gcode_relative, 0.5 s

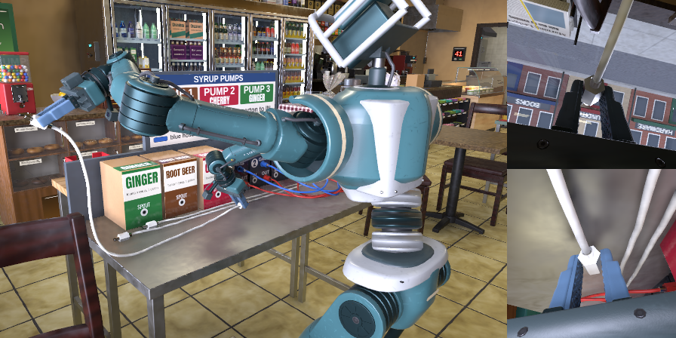R 528 -31 829, 5 -57 -82, 100 9 0, 21. L 440 599 1193, 4 87 -49, -100 4 -1, 20. Base. Camera -461 844 1326, 70 -66 -27, -68 -73 2

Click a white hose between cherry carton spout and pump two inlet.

T1 G91 G1 X1.4 Y11.6 Z86.5 A-0.5 B0.4 C5.1 S0.5
T2 G91 G1 X9.6 Y-104.1 Z-36.8 A-4.2 B3.2 C-15.0 S0.0
